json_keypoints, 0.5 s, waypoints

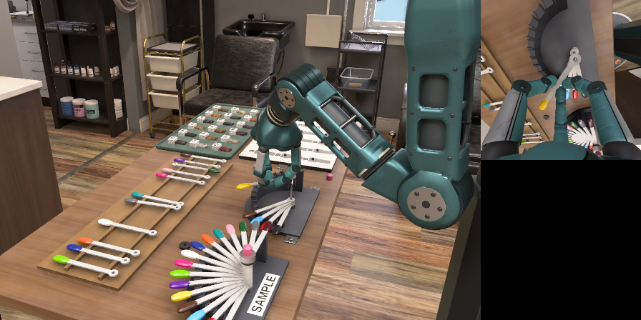R 288 -165 985, 6 -11 -99, -52 84 -12, 8, tips 0 -16 152, 9 5 150, -9 5 150. Base. Camera 208 641 1401, 16 -90 -42, -98 -18 0
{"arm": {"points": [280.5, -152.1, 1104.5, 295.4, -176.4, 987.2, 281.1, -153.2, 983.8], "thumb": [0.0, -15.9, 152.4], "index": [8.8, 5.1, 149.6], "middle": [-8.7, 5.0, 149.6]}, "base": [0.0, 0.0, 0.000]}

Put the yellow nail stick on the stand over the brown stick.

{"arm": {"points": [282.6, -157.1, 1069.1, 293.4, -172.7, 950.2, 282.8, -155.6, 948.7], "thumb": [0.0, -7.5, 148.0], "index": [3.4, 2.2, 147.0], "middle": [-4.3, 2.7, 146.7]}, "base": [-0.2, 0.0, 0.000]}
